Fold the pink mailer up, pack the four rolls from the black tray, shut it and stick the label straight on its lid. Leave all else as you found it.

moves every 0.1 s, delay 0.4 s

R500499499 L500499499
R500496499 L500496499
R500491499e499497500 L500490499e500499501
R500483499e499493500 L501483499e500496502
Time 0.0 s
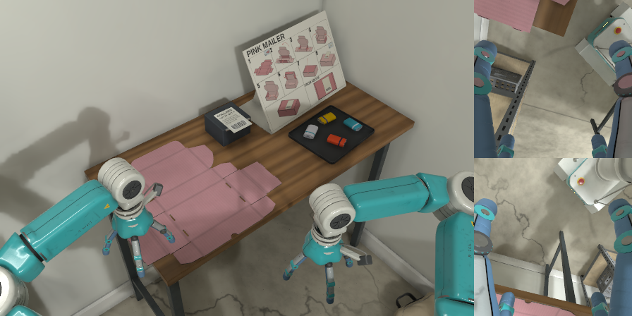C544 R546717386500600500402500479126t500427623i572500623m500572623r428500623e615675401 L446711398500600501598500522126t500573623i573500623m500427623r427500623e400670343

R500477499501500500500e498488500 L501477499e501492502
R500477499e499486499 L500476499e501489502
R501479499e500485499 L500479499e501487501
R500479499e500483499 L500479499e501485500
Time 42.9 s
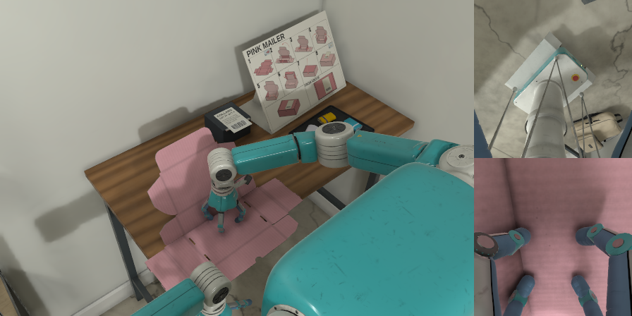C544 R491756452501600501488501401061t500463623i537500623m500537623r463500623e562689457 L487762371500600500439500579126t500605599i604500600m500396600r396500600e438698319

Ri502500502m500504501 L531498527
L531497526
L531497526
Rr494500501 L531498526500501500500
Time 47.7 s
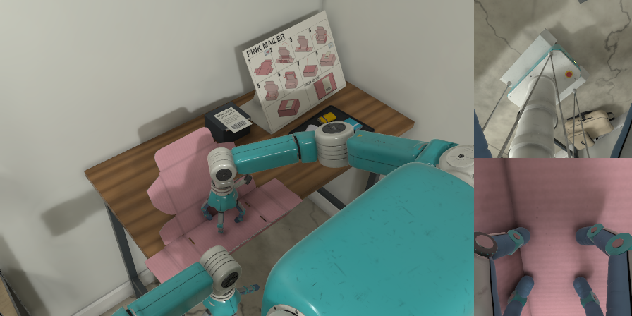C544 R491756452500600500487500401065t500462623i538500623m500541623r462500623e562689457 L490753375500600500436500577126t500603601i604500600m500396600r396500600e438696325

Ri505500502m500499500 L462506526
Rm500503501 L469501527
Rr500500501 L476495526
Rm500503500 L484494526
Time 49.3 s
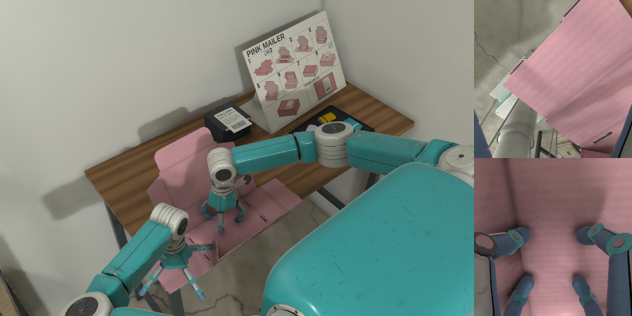C544 R491756452500600500488501401063t500462623i538500623m500538623r462500623e562689457 L464753406500600500436500577126t500603601i604500600m500396600r396500601e438689340

hold
hold
Rr501500500 L497499500
L483497498
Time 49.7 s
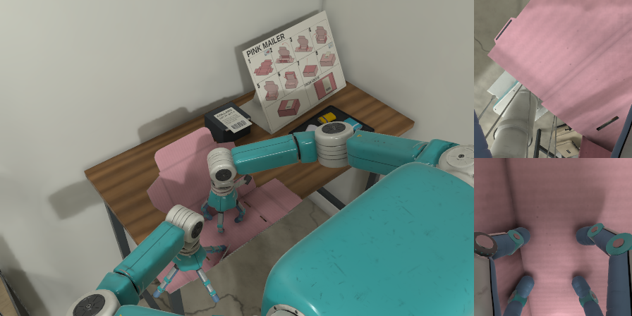C544 R491756452500600501488501401063t500462623i538500623m500538623r462500623e562689457 L471756406500600500436500577126t500603601i604500600m500396600r395500599e440692342

L467494497
L459493496
L459494496r498500497
L459497495r499500499
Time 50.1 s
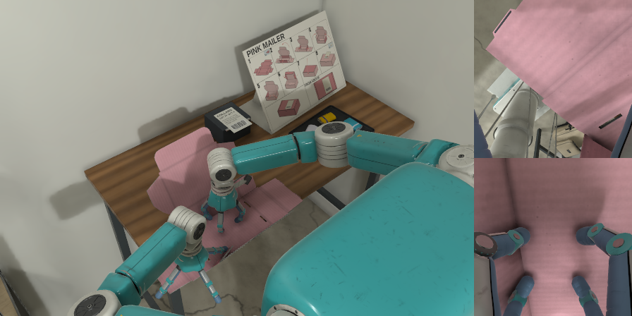C544 R491756452500600501488501401063t500462623i538500623m500538623r462500623e562689457 L472756406500600500436500577126t500603601i604500600m500396600r395500599e440692342

L460499494
L460501493r499500499
L460502494
L462502502
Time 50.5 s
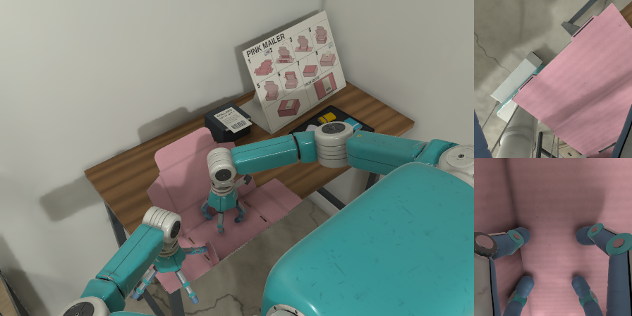C544 R491756452501600501488501401063t500462623i538500623m500538623r462500623e562689457 L456754404500600500436500577126t500603601i604500600m500396600r395500599e437688336

L464502513
L469501523
L473501530
Rm500498501 L480502533
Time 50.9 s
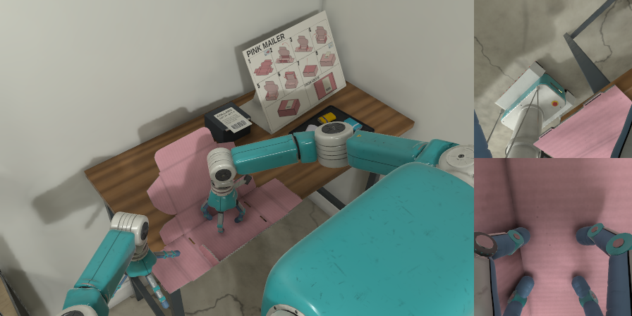C544 R491756452501600501488501401063t500462623i538500623m500538623r462500623e562689457 L439754401500600500436500577126t500603601i604500600m500396600r396500601e435685331

Ri503500502 L489503533
L509504527
L526505518
L530500496
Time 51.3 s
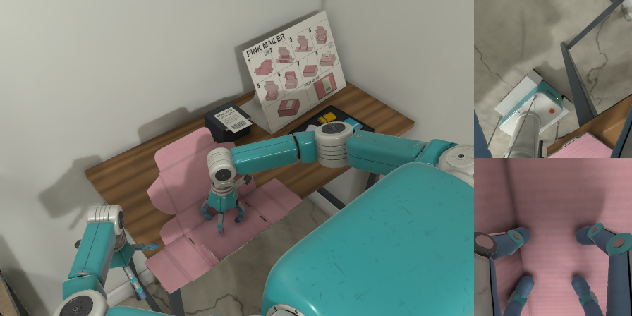C544 R491756452501600501488501401063t500462623i538500623m500538623r462500623e562689457 L425755410501600500436500577126t500603601i604500600m500396600r396500600e438686340

Rm500499500 L527494479
L524492476
L525493485r498500498
L525494495r498500497e497497495
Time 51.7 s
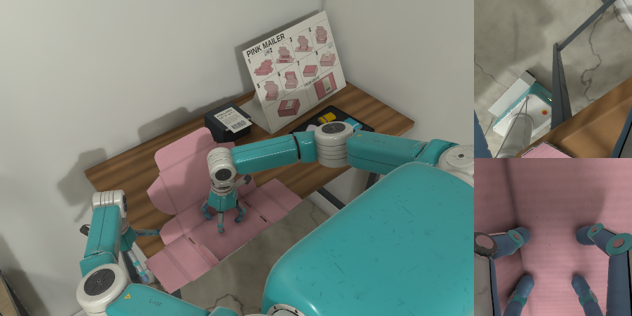C544 R491756452500600500488500401063t500462623i538500623m500538623r462500623e562689457 L427757421500600500436500577126t500603601i604500600m500396600r396500600e444687352

L525494501
L523494509r497500496
L521495515r496500495
L516497519r495500494
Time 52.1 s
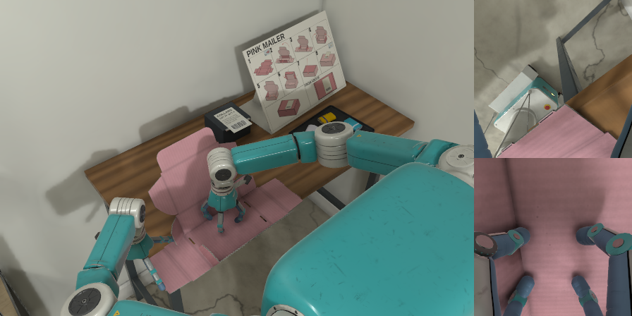C544 R491756452501600500488500401063t500462623i538500623m500538623r462500623e562689457 L438755413499600500436499576126t500603601i604500600m500396600r396500601e439687342

L512500522r495500494
L508502522r496500494
L505504522
L501507519r496500494
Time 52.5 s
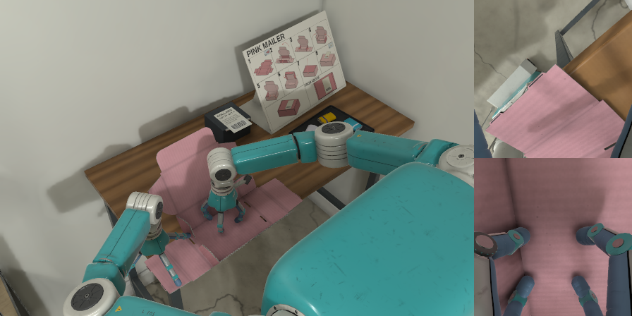C544 R491756452501600500488500401063t500462623i538500623m500538623r462500623e562689457 L448753416500600500436500577126t500603601i604500600m500396600r397500601e440687346

Ri503500501 L499507515r496500494
Rm500499500 L499504508
hold
Rr501500501
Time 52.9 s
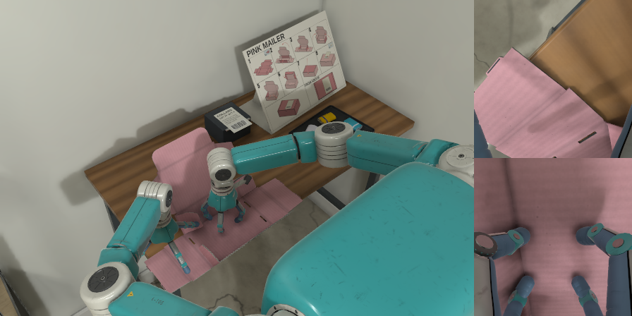C544 R491756452501600500488500401063t500462623i538500623m500538623r462500623e562689457 L452754426500600500436500577126t500603601i604500600m500396600r395500599e445688355

L500499500
hold
Rt500501500 Lr496500494
hold
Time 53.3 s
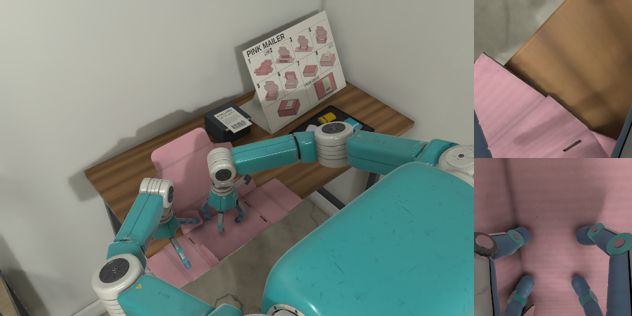C544 R491756452500600500488500401063t500462623i538500623m500538623r462500623e562689457 L452756430500600500436500577126t500603601i604500600m500396600r395500599e448689359

Ri502500502
hold
hold
L494494482
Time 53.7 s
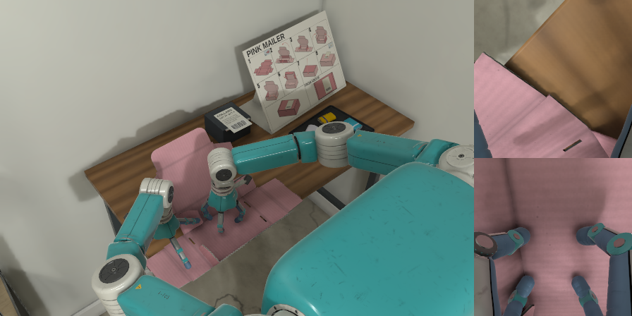C544 R491756452500600500488500401063t500462623i538500623m500538623r462500623e562689457 L452756430500600500436500577126t500603601i604500600m500396600r395500599e448689359

Rr501500500 L489489465r496500493
Rt500499500 L487485457r496500495
L490482458r499500498
L495474463r499500499
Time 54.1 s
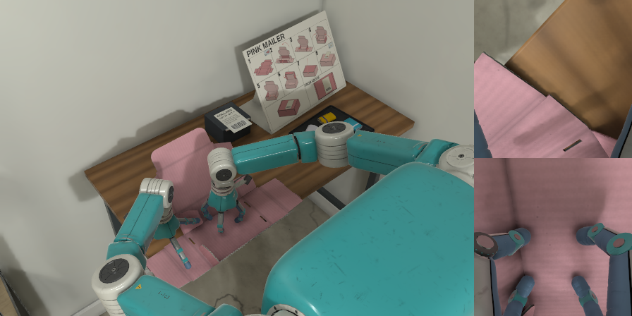C544 R491756452500600501488501401062t500463623i538500623m500538623r462500623e562689457 L452756430500600500436500577126t500603601i604500600m500396600r395500599e448689359

L500468468
L504464472
L506464477
L504476487
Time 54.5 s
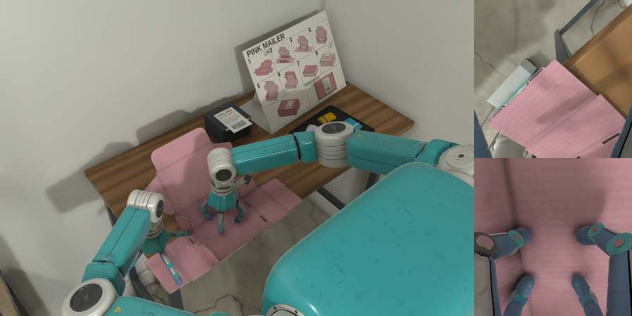C544 R491756452500600500488500401062t500462623i538500623m500538623r462500623e562689457 L447750413500600500436499577126t500603601i604500600m500396600r396500600e438686342

L501491496
hold
hold
hold
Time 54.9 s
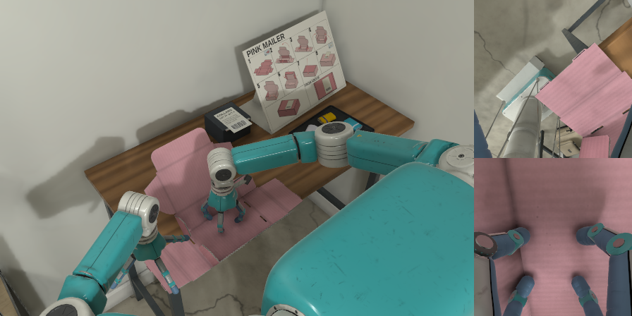C544 R491756452500600500488500401063t500462623i538500623m500538623r462500623e562689457 L449736401500600501436499577126t500603601i604500600m500396600r396500600e433678330

hold
Ri501500502 Lt500498503i497500503m500503503r503500503
Lt500488512i488500512m500513512r513500512
Lt500478519i477500519m500523519r524500519
